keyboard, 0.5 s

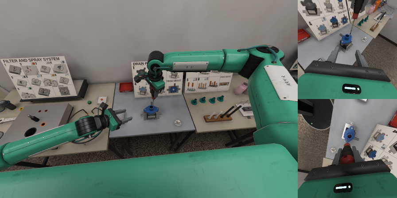R 29 479 404, 0 100 1, -55 -1 83, 33. L -124 543 298, 67 50 54, 64 -1 -77, 55. Base. Head -5 53. Camera 1617, 0 80 60, 100 0 0

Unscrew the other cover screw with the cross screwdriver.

R> d35 f14 w14 e57 j1 x33
